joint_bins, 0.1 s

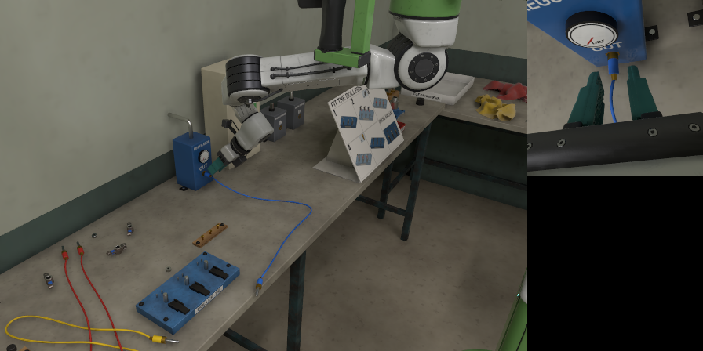R joints -36 86 125 92 -31 -54 88, 913 16 82, 66 15 -74, 6 -99 -14, 30. Torso joints 578. Base. Camera 44 1003 798, 49 -72 -49, -82 -57 0

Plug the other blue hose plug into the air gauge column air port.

126 123 125 136 140 113 113 82 128 128 128 128
